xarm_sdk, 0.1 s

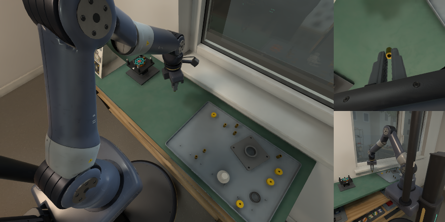R 532 94 136, 0 -1 -100, -47 -88 1, 10. Base. Camera 207 -234 691, 32 40 -86, 70 -71 -7
arm.set_servo_cartesian([532.3, 94.0, 136.5, 179.6, 0.0, -27.8])
arm.set_gripper_position(78)
base.move(0.0, 0.0, 0.0)

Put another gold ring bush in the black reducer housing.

arm.set_servo_cartesian([543.2, 156.5, 143.9, 180.0, 0.1, -28.1])
arm.set_gripper_position(2)
